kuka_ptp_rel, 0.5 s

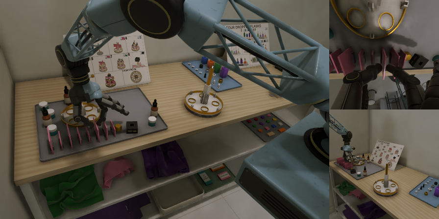R joints -48 65 -35 76 35 64 107, 717 356 79, -19 -11 -98, -17 -98 14, 9, tips 0 -17 176, 30 125 156, 0 15 178, -30 125 157. Torso joints 584. Camera 40 601 684, 60 -53 -60, -60 -79 10

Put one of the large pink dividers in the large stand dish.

PTP_REL {A1 0.01, A2 0.03, A3 0.01, A4 -0.05, A5 -0.01, A6 0.03, A7 0.01}
GRIP(0.0)
SET_thumb({thumb_x 0.0, thumb_y 5.6, thumb_z 0.7})
SET_middle({middle_x 0.0, middle_y -7.7, middle_z 0.0})
